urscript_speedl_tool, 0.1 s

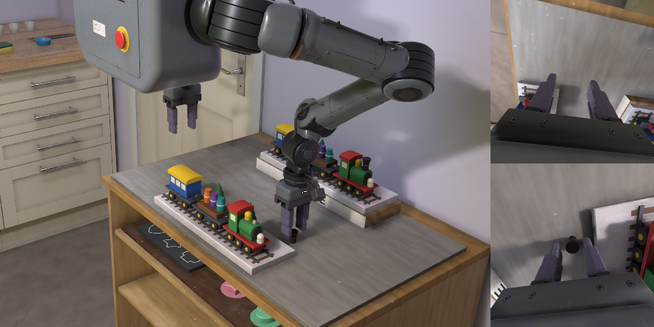R 147 817 1375, 0 100 0, -78 0 -62, 36. L -150 706 1719, 0 100 0, 78 0 63, 52. Base. Camera 871, 2 43 90, 100 -4 0

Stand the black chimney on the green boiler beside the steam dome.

speedl(in_tool([-0.003, 0.000, 0.051, 0.00, 0.00, 0.00]), a=5) # right
rq_move(156) # right
speedl(in_tool([0.000, 0.000, 0.000, 0.00, 0.00, 0.00]), a=5) # left
rq_move(113) # left
set_base([0.000, 0.000, 0.00])
